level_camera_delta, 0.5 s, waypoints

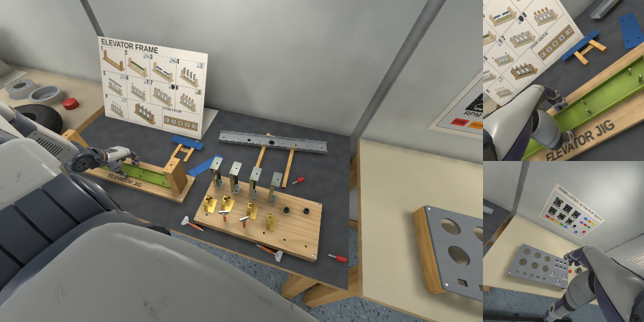R 580 142 -54, 0 100 0, 56 0 83, 96, tips 15 -12 123, 21 106 124, 4 106 125, -13 107 122, -28 104 102. L -430 665 479, -1 100 0, -31 0 -95, 40, tips 15 -19 124, 24 -73 125, 6 -74 125, -10 -42 56, -22 -42 51. Base. Camera 699, 0 79 62, 100 0 0

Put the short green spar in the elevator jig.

R500500501 L500500500500499500509t500505500i500494500m500494500r500500500l500500500 B500499500
